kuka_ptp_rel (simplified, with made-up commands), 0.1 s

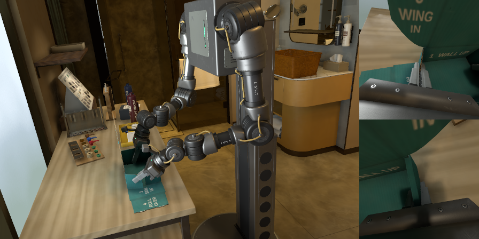R joints 6 8 -44 92 24 -72 21, 457 -106 21, 41 0 -91, 1 -100 0, 10. L joints -12 1 -15 97 -3 -31 -4, 470 119 50, 77 -27 -58, -34 -94 -1, 3. Torso joints 919. Base. Camera 501 1094 641, -22 -91 -35, -96 26 -9

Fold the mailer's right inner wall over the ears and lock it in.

R: GRIP(7.3)
L: GRIP(5.3)
